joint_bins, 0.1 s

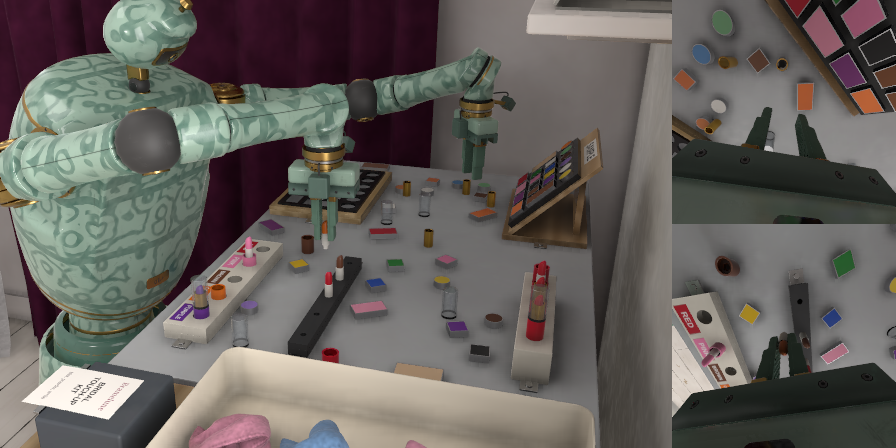R joints 129 3 -97 79 -105 106 -70, 546 45 92, 1 0 -100, 93 37 1, 12. L joints 107 55 -63 64 133 -143 -66, 619 480 94, 0 1 -100, 77 -63 -1, 34. Torso joints 130. Base. Camera 1199 -888 590, -52 76 -39, 83 56 0

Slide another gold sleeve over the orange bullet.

130 144 129 149 128 127 133 21 126 123 134 112 115 131 113 79 128 128 128 128
